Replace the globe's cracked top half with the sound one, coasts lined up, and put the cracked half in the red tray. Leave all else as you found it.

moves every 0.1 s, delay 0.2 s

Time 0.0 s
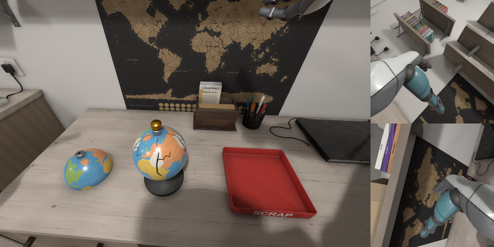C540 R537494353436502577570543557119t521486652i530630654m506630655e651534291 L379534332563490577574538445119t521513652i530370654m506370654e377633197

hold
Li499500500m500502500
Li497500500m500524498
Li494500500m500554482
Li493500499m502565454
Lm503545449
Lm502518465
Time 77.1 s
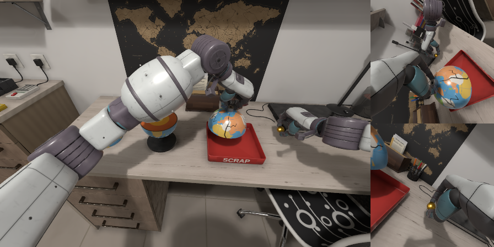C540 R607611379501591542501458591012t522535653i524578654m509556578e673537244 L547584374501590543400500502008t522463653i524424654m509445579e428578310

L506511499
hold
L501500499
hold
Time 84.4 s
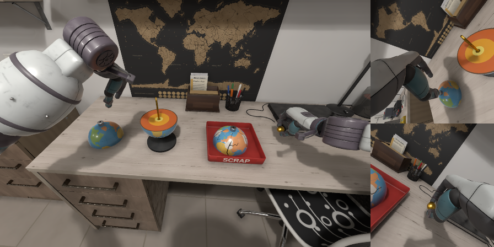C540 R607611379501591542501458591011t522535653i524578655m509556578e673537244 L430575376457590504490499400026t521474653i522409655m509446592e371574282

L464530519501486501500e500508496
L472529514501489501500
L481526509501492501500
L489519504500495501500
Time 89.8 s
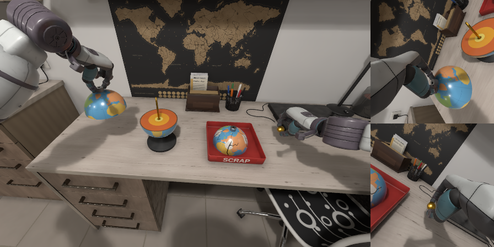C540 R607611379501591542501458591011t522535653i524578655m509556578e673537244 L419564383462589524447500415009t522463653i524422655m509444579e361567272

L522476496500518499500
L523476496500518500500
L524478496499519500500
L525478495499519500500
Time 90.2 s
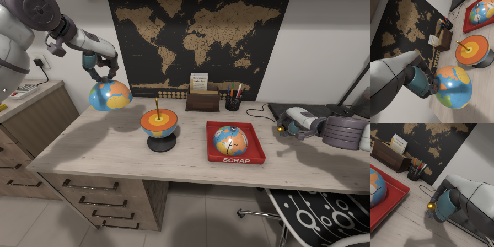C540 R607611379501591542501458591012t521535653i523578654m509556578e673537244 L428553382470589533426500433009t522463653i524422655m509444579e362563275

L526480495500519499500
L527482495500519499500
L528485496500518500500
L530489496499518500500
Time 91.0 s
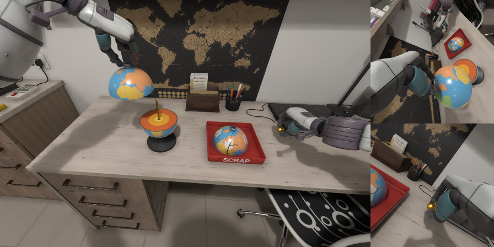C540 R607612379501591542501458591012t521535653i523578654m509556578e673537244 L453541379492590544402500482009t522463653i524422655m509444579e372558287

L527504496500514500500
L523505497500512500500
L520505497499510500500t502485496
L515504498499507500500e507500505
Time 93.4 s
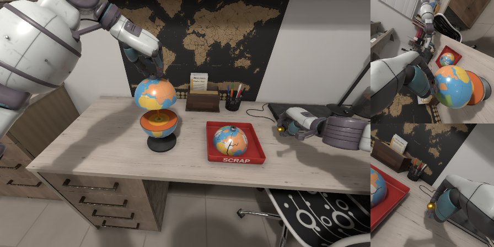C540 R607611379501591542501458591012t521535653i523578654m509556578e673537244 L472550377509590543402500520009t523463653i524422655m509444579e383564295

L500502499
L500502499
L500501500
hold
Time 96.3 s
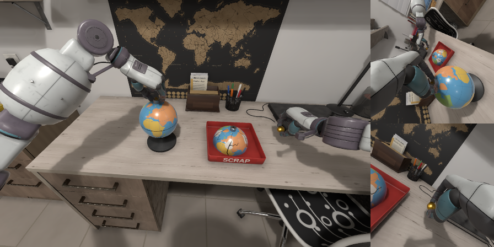C540 R607611379501591542501458591012t521535653i523578654m509556578e673537244 L472574377509590543402500520009t523463653i524423655m509444579e381578288

R471478500499494499500 L500501500t500489497i502512496
R462472500498492499500 Lt500496499i500504499
R458469500498492498500 Lt500501500i500499500
R456467500498491498500
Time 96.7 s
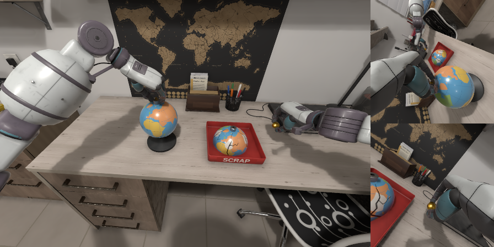C540 R597604379499591541494459591012t521535653i523578654m509556578e673538246 L472575377510590543402500521009t523463653i524423655m509444579e381579288

R455467501498491498500 Li500499500
R455467501498490498500 Lt500501500
R454467501498490498500 L500500500i500499500
R454468501498490498500e486519534 L499495498t500505500i499494500m500500501
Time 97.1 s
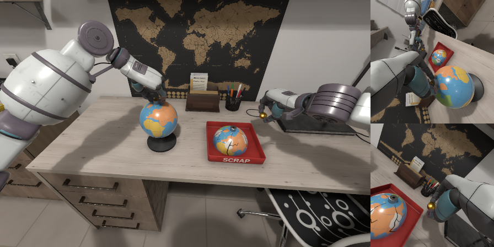C540 R579590379497593538482462591012t521535653i523578654m509556578e671545253 L472575377510590543402500521012t523465653i524421655m509444579e381579288

R453470501497489498500 L499489496t499509500i498491500m500501507
R453470501497488498500 L497479494t499509500i498491500m500500507
R452473500497487498500 L496473492500499499500t499505500m500500507
R451474500497485497500 L490473493500495498500m499500507
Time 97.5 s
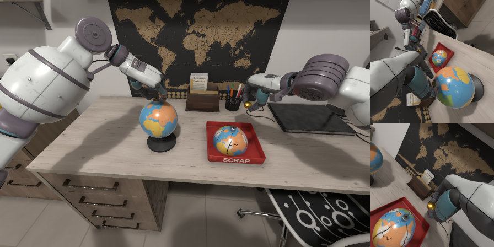C540 R559577379495594534466466588012t521535653i523578654m509556578e665554267 L472572376509590543402500521022t522472653i523413655m509445583e381578288

R449476501497484497500e469510546 L484478496500491497500m499501506
R448478501496483497500e467505546 L476483500500488496500m500500503
R448480501496483497500e466502544 L473488501500485495500m500500502
R450483501496482496500 L469491503500483494500
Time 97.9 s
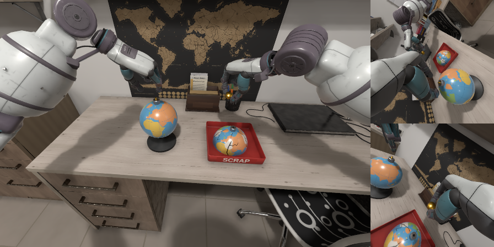C540 R538567379492596528447472580012t521535653i523578654m509556578e653560286 L467561374508589544401503512027t521475653i522409655m508446591e377574287

R452486501496482496500 L469493504500482494500
R454489501496482496500 L469494504500482494500
R456492501496482497500t503510498 L469494504500482494500
R458494501496481497500 L469493504500482494500
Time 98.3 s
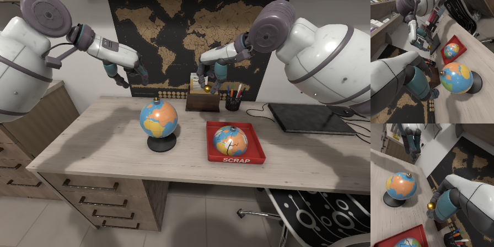C540 R517560379492598520426480564011t521535653i523578654m509556578e637561304 L454557375504589545402511487027t521475653i522409655m508446593e370574280

R459496501496481496500e462495529 L469493504500482494500e483498481
R460496501496482496500e460493527 L469494504500482494500
R460497501496482496500e457495526 L469494504500482495500
R460497501496482497500e456495524 L469493504500482495500
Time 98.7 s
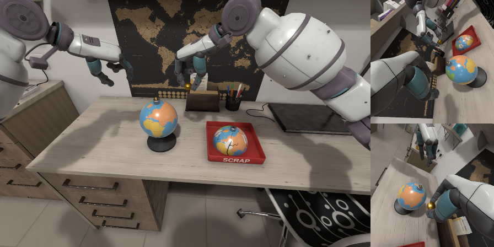C540 R500558378493599513410488543011t522535653i523578654m509556578e621560318 L441555377500589545410519462027t521475653i522409655m508446593e363574272

R461498501496483497500e456493522 L469494505500482494500
R464498501497484497500 L469493505501482494500
R467499501497485497500 L469494504501483495500
R472501501497487497500 L471494504500483495500
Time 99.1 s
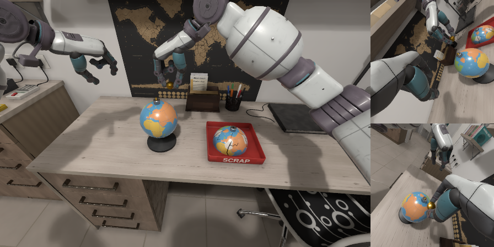C540 R483557378496600505402495519011t522535653i523578654m509556578e602557328 L427552379496590544425526439027t521475653i522409655m508446593e357574265

R476503501498489497500 L473494504500484495500
R483508500499493498500 L477495503500486496500
R490512500499496499500 L482496502500489497500
R496512500 L488497502500493498500
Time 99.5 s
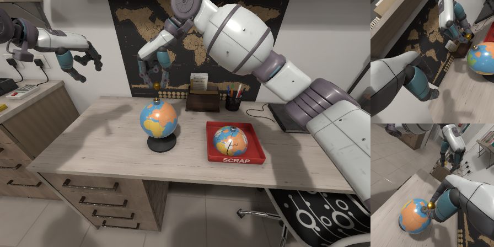C540 R472558379500600501400500500011t522535653i523578654m509556578e587556334 L415550380492590542444531423027t521475653i522409655m508446593e354573261

R499508500500499500500 L493498502501496499500
R500504500t500510498i501491498 L497499501501498500500
hold
hold
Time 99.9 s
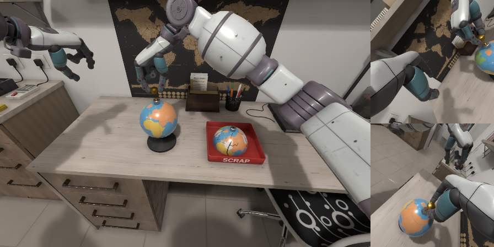C540 R470563379500600501400500498011t522535653i523578655m509556578e584558334 L410549381491590542452533419027t521475653i522409655m508446593e353573259

hold
hold
R501500500
R501501500
R501503500
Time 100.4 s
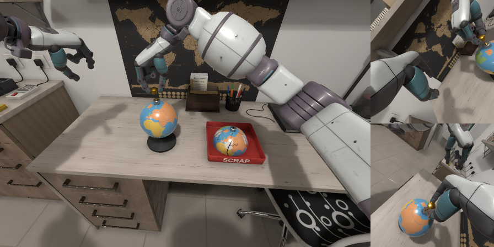C540 R470563379500600501400500498011t521536653i523579655m509556578e584558334 L410549381491590542452533419027t521475653i522409655m508446593e353573259

R501505500
R501505500
R501505500
R501505499
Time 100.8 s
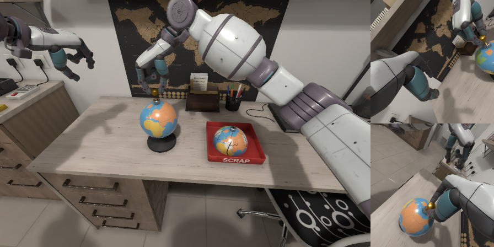C540 R470564379500600501400500498011t521536653i523579655m509556578e584559334 L410549381491590542452533419027t521475653i522409655m508446593e353573259

R501506499
R500506500
R500505500
R500504500
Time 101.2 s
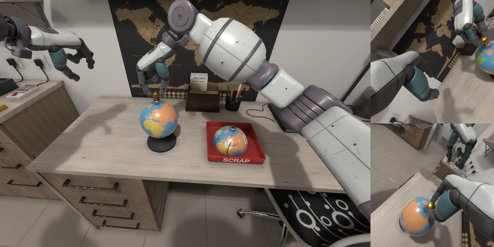C540 R471567378500600501400500498011t521536653i523579655m509556578e585560333 L410549381491590542452533419027t521475653i522409655m508446593e353573259

R500504500e502499500
R500503500
hold
hold
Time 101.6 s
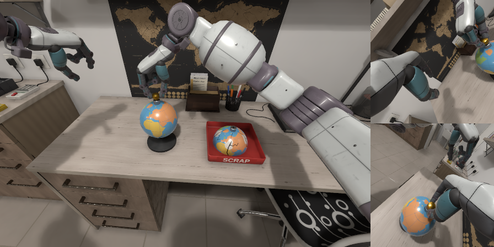C540 R470569378500600501400500498011t521536653i523579655m509556578e586561333 L410549381491590542452533419027t521475653i522409655m508446593e353573259

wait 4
Rt502509497
R500500500500503500500
R500500500500512500500
R501500500500522500500
R501500500500532500500
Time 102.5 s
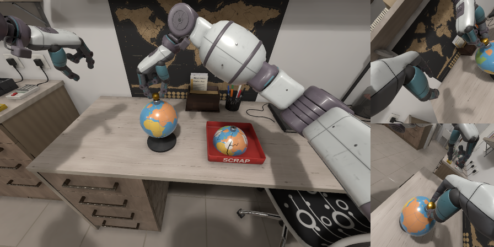C540 R470568378500600501400500499011t521536653i523579655m509556578e586560333 L410549381491590542452533419027t521475653i522409655m508446593e353573259

R501500500501537500500
R501500499501539500500
R501500500501539500500
R501500500501540500500
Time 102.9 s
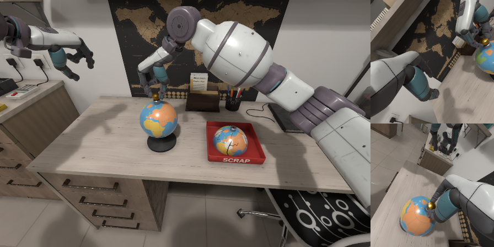C540 R471569379500600500408500540011t521536652i523578655m509556578e591560332 L410549381491590542452533419027t521475653i522409655m508446593e353573259

R500499499501537500500
R500499499501531500500
R500499500501523500500
R500499500500512499500
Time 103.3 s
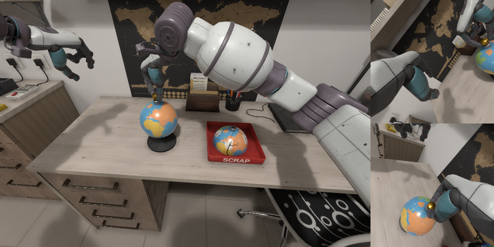C540 R471569378499600499443500582011t521536652i523578655m509556578e591558332 L410549381491590542452533419027t521475653i522409655m508446593e353573259

hold
hold
Rt501510498i501490498
Rt500501499i500499499m500500502
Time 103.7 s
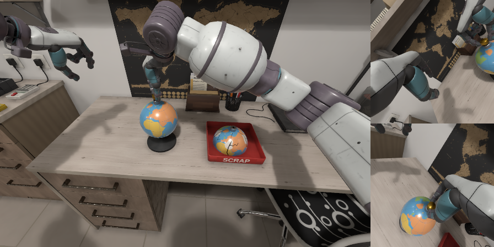C540 R471569378499600499461501592011t521536652i523578655m509556578e587557333 L410549381491590542452533419027t521475653i522409655m508446593e353573259

Rt500495500i501505500m500500503
Rt497496500i504504500m500500504
Rt490500500i510501500
Rt484506500i514495500m500500503
Rt484510500i514491500
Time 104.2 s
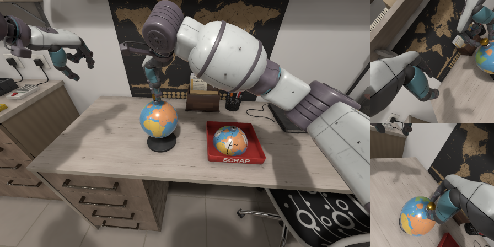C540 R471568378500600499461501592016t520532652i525582655m509555581e587557333 L410549381491590542452533419027t521475653i522409655m508446593e353573259

Rt492509500i508491500
Rt501509500i500491499m500500501
Rt508510499i494490497m500500501
Rt509510499i493490497m500500501
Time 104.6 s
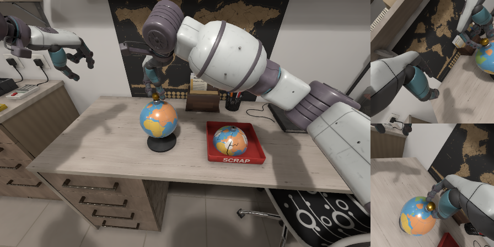C540 R471568378500600499461501592004t502540653i542574655m509555584e587557333 L410549381491590542452533419027t521475653i522409655m508446593e353573259

Rt509505500i495493498m500500501
Rt509504500i495493498
Rt510504499i494494497
Rt511504499i493494497m500500501
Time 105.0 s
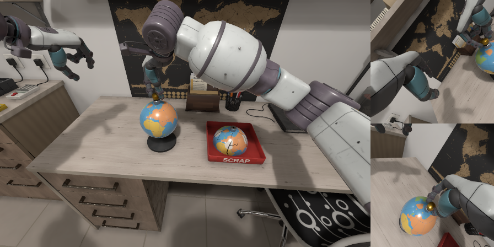C540 R471568378500600499461501592000t505544653i538571655m509555585e587557333 L410549381491590542452533419027t521475653i522409655m508446593e353573259

Rt512505498i493494497
Rt513506498i493493497
Rt513507498i494492497
Rt511509497i495491497
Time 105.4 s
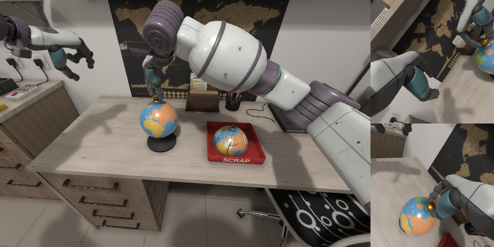C540 R471568378500600499461501592006t510539653i532576655m509555586e587557333 L410549381491590542452533419027t521475653i522409655m508446593e353573259

Rt509510497
Rt502498499i498502499
Rt501495500i500505500
Rt499496500i502504500
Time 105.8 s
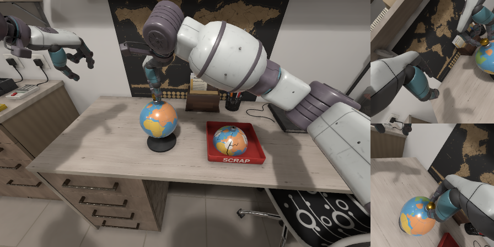C540 R471569378500600499461501592011t520536653i524578655m509555586e587557333 L410549381491590542452533419027t521475653i522409655m508446593e353573259

Rt493499500i507501500
Rt486504500i513496500
Rt483509500i515492500
Rt489510500i511491500
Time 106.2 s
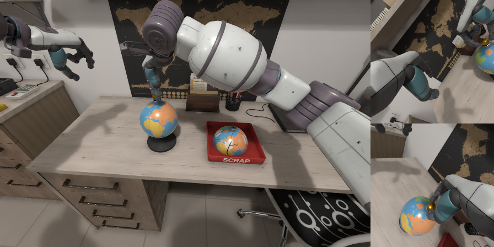C540 R471568378500600499461501592017t518531653i527582655m509555586e587557333 L410549381491590542452533419027t521475653i522409655m508446593e353573259

Rt498510499i503491499
Rt505510499i496490498
Rt508510499i493489497
Rt509505500i494493498
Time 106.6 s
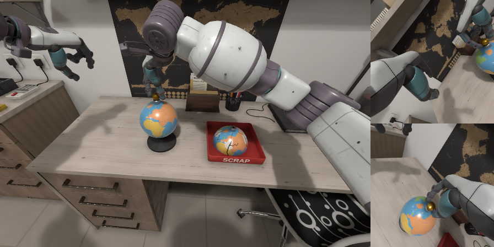C540 R471568378500600499461501592002t503542653i542572655m509555586e587557333 L410549381491590542452533419027t521475653i522409655m508446593e353573259

hold
Rt510504499i495494497
Rt511504499i494494497
Rt512505499i493494497
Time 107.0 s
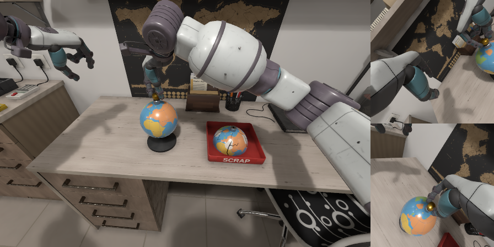C540 R471568378500600499461501592000t506543653i538571655m509555586e587557333 L410549381491590542452533419027t521475653i522409655m508446593e353573259

Rt513505498i493493497
Rt512507498i493492497
Rt511508497i494491497
Rt510509497i496491497
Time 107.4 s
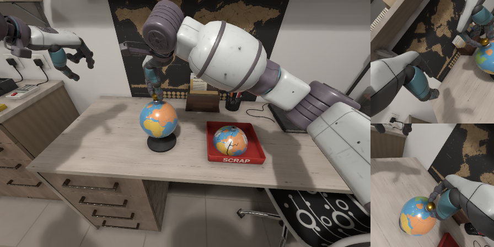C540 R471568378500600499461501592007t512539653i531576655m509555586e587557333 L410549381491590542452533419027t521475653i522409655m508446593e353573259

Rt504499500i497501500
Rt502496500i499504500
Rt501495500i501505500
Rt496497500i505503500
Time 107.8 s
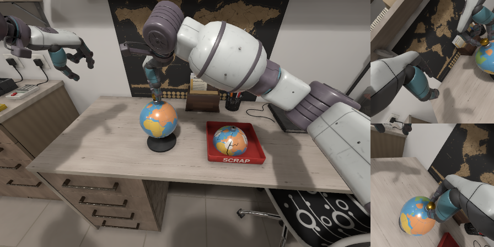C540 R471569378500600499461501592011t519535653i523578655m509555586e587557333 L410549381491590542452533419027t521475653i522409655m508446593e353573259

Rt489502500i511499500
Rt484507500i515493500
Rt485510499i513491499
Rt493510500i506491499
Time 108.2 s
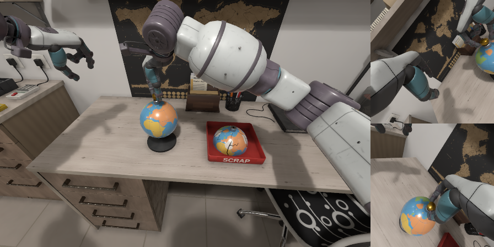C540 R471568378500600499461501592017t515532653i529582655m509555586e587557333 L410549381491590542452533419027t521475653i522409655m508446593e353573259

Rt502510500i498491499
Rt509510500i494489498
Rt510506500i494492498
Rt509504500
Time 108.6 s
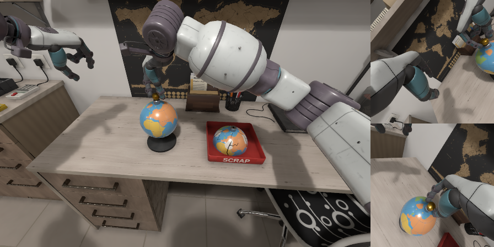C540 R471568378500600499461501592000t503543653i541571655m509555586e587557333 L410549381491590542452533419027t521475653i522409655m508446593e353573259

Rt509504499i495494497
Rt510504499i494494497
Rt511504498i493494496
Rt512505498i493494497
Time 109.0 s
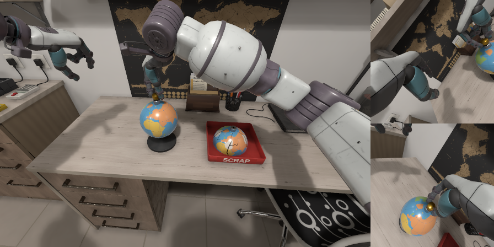C540 R471568378500600499461501592000t506543653i537572655m509555586e587557333 L410549381491590542452533419027t521475653i522409655m508446593e353573259

Rt513507498i494493497
Rt512508498i494492497
Rt511509497i495491497
Rt505499500i496501500
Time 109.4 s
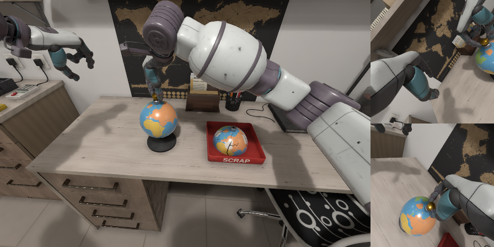C540 R471569378500600499461501592008t513538653i529577655m509555586e587557333 L410549381491590542452533419027t521475653i522409655m508446593e353573259

Rt503497500i499503500
Rt501495500i500505500
Rt499497500i503503500
Rt492500500i509500500
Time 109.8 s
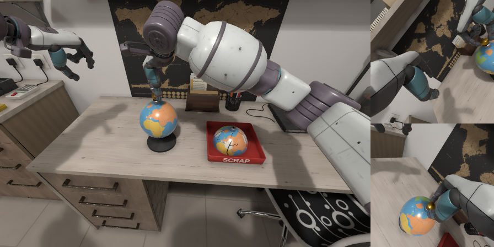C540 R471569378500600499461501592013t519534653i523580655m509555586e587557333 L410549381491590542452533419027t521475653i522409655m508446593e353573259

Rt486505500i514495500
Rt484509500i514491500
Rt490510499i509491499
Rt499510499i501491499
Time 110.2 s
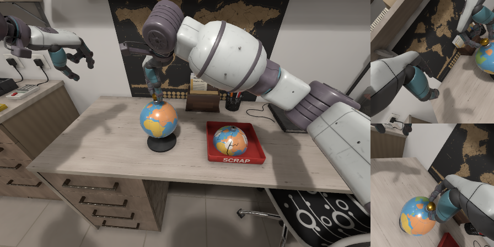C540 R471568378500600499461501592015t512533653i533581655m509555586e587557333 L410549381491590542452533419027t521475653i522409655m508446593e353573259

Rt506510499i495490498
Rt509510499i493490497
Rt509505500i495493498
Rt509504500i495493498
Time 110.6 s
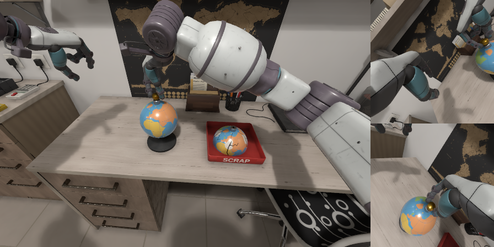C540 R471568378500600499461501592000t504544652i540571655m509555586e587557333 L410549381491590542452533419027t521475653i522409655m508446593e353573259

Rt511504499i495494497
Rt511505499i494493497
Rt511505498i493493496
Rt512506498i493493497
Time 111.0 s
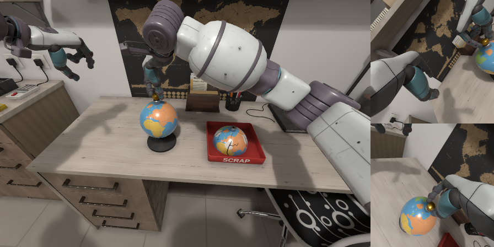C540 R471568378500600499461501592002t507542653i537573655m509555586e587557333 L410549381491590542452533419027t521475653i522409655m508446593e353573259

Rt512507498i493492497
Rt511509497i494491497
Rt509510497
Rt503499500i497502500
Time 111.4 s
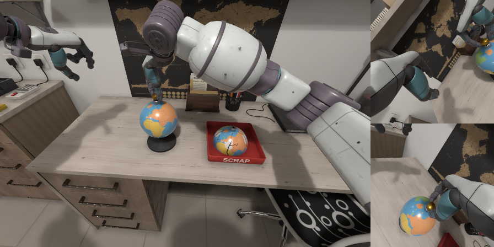C540 R471569378500600499461501592009t515537653i529577655m509555586e587557333 L410549381491590542452533419027t521475653i522409655m508446593e353573259

Rt501496500i499505500
Rt500496500i501505500
Rt494498500i506502500
Rt487502500i512497500
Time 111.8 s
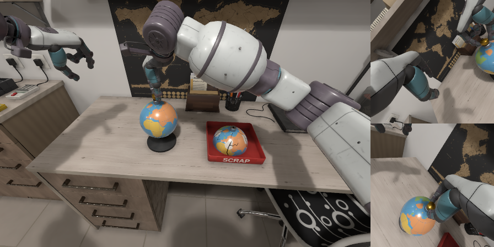C540 R471569378500600499461501592014t520534653i523580655m509555586e587557333 L410549381491590542452533419027t521475653i522409655m508446593e353573259

Rt484508500i515492500
Rt487510499i512491499
Rt496510499i505491499
Rt504510499i497491498
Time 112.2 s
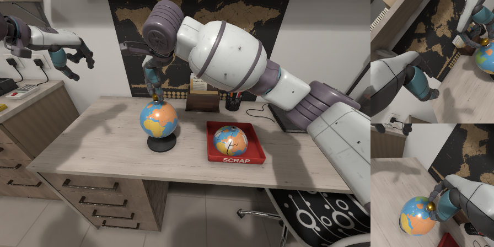C540 R471568378500600499461501592012t507534653i536579655m509555586e587557333 L410549381491590542452533419027t521475653i522409655m508446593e353573259

Rt509510500i494489498
Rt509505500i494492498
Rt509505500i495493498
Rt510504499i495493497
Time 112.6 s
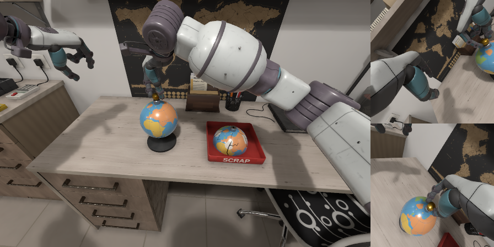C540 R471568378500600499461501592000t504545652i540571655m509555586e587557333 L410549381491590542452533419027t521475653i522409655m508446593e353573259

Rt510505499i494494497
Rt511505499i493494497
Rt512505498i492493497
Rt513507498i493492497
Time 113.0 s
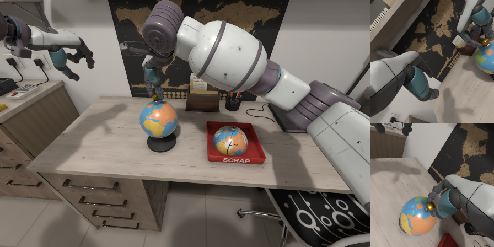C540 R471568378500600499461501592003t508541653i536573655m509555586e587557333 L410549381491590542452533419027t521475653i522409655m508446593e353573259

Rt512508497i494491496
Rt510510497i496491497
Rt504499499i497501499
Rt502497500i499503500
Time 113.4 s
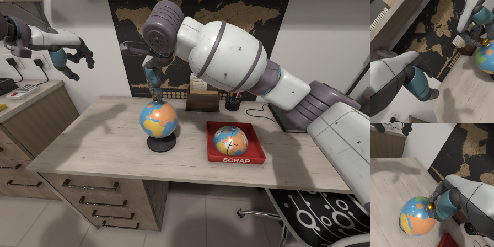C540 R471568378500600499461501592010t516536653i526577655m509555586e587557333 L410549381491590542452533419027t521475653i522409655m508446593e353573259

Rt501495500i500504500
Rt497497500i503503500
Rt490501500i510499500
Rt485506500i515494500
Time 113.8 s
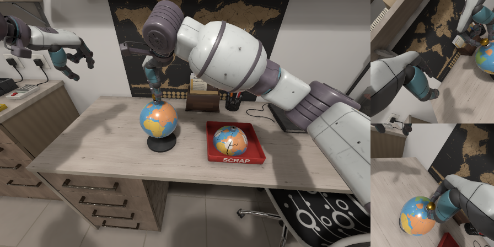C540 R471568378500600499461501592015t520533653i524581655m509555586e587557333 L410549381491590542452533419027t521475653i522409655m508446593e353573259

Rt485510500i514491500
Rt492509500i507492500
Rt501510500i500491499
Rt508510499i495490497
